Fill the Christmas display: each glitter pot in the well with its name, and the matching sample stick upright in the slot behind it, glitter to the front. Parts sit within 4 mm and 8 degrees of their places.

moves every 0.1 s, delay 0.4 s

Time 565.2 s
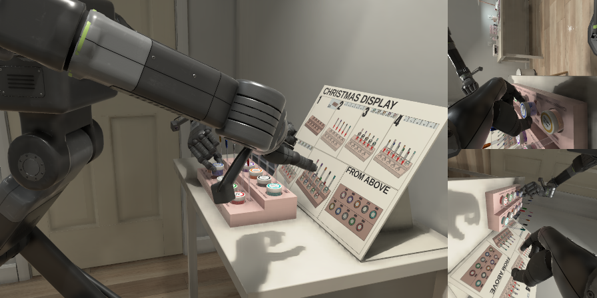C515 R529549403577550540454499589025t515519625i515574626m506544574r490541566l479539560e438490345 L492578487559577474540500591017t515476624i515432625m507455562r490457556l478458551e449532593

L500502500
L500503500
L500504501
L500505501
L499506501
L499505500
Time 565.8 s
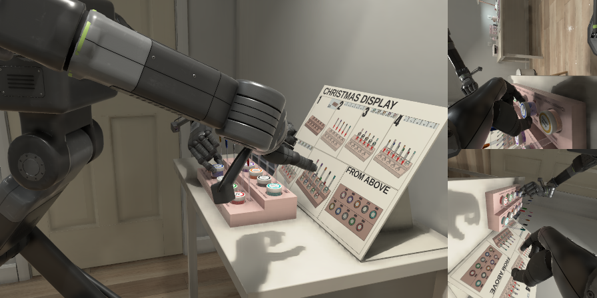C515 R529549403577550540454499589025t515519625i515574626m506544574r490541566l479539560e438490345 L492579487559577474541500591017t515476624i515432625m507455562r490457556l478458551e449532593

L500504500
L500503500
hold
L500499500
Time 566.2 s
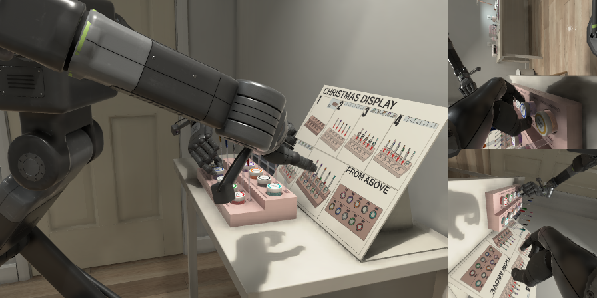C515 R529549403577550540454499589025t515519625i515574626m506544574r490541566l479539560e438490345 L492581487559577474540500591017t515476624i515432625m507455562r490457556l478458551e448533592

hold
hold
L499499501
hold
hold
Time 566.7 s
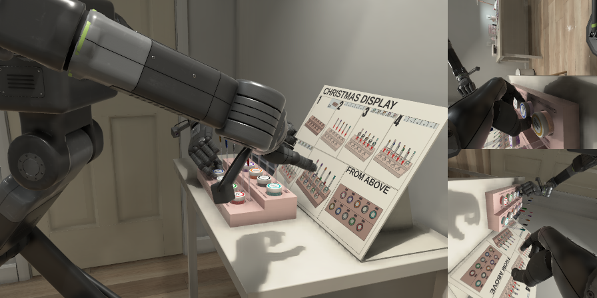C515 R528549403577550540454499589025t515519625i515574626m506544574r490541566l479539560e438490345 L492582487559577474540500591017t515476624i515432625m507455562r490457556l478458551e448533592

Lt501490498i501509498
Lt500496499i500504499
Lt500501500i500499500
Li500499500
Lt500502500i500498500
Lt500502500i500498500
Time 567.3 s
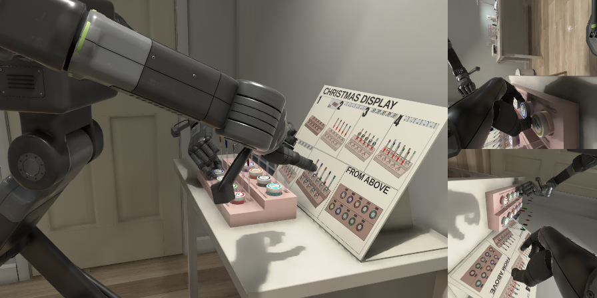C515 R529549403577550540454499589025t515519625i515574626m506544574r490541566l479539560e438490345 L492582487559577474540500591017t515476624i515432625m507455562r490457556l478458551e448533592

Lt500503500i500497500
Lm500501502r500501502l500501501
Lt500502500i500498500m500501506r500502504l500501503
Li500498500m499500507r500501504l501502506
Lm499500506r500501506l501501504
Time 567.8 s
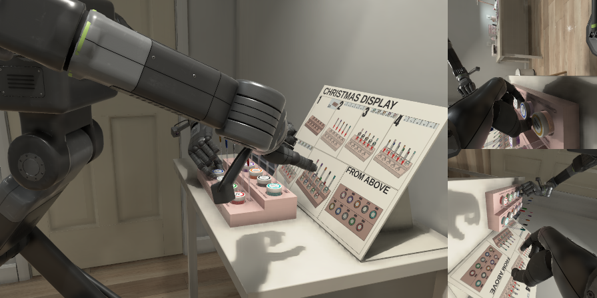C515 R529549403577550540454499589025t515519625i515574626m506544574r490541566l479539560e438490345 L492582487559577474540500591024t515480624i515428625m507455563r490457556l478458551e448533592

L499496500m500500506
L497492500500499500500r500500504l501501503
L494484498r500500502
L491476495500499500500m500500502r500500502l501501503
L492468488500498500500r500500502l500500502
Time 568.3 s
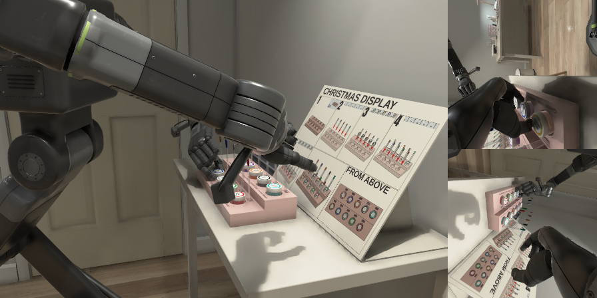C515 R529549403577550540454499589025t515519625i515574626m506544574r490541566l479539560e438490345 L492581487559577474540500591025t515481624i515426625m506456571r490459562l478460556e448533592

L494463481500497500500
L501461479500497500500r500501501e523508481
L508459482500497500500
L513457489500497500500
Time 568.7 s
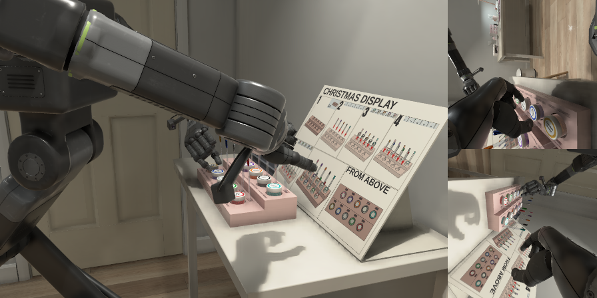C515 R528549403577550540454499589025t515519625i515574626m506544574r490541566l479539560e438490345 L489572485559577475539500592025t515481624i515426625m507456574r490459565l479461559e449534592

L516456497500497500500
L516455505e521480497
L514458509499498500500e517477502
L511466510499497500500e511481504
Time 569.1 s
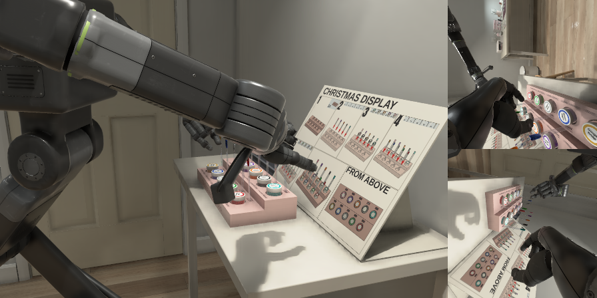C515 R529549403577550540454499589025t515519625i515574626m506544574r490541566l479539560e438490345 L491556477560577478535500594025t515481624i515425625m507456574r490460566l478461560e459535584

L507476508500498500500
L503487504
L501495502
hold
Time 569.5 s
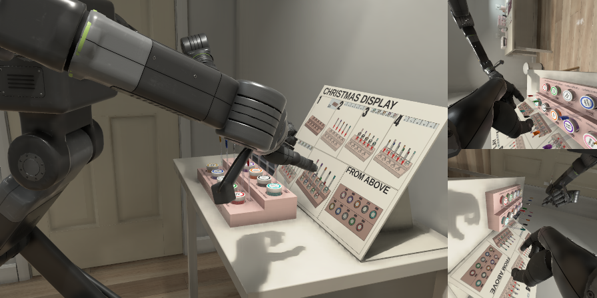C515 R529549403577550540454499589025t515519625i515574626m506544574r490541566l479539560e438490345 L497541480561576479532500595025t515481624i515425625m507456574r490460566l478461560e465529583

hold
hold
hold
hold
L499499501
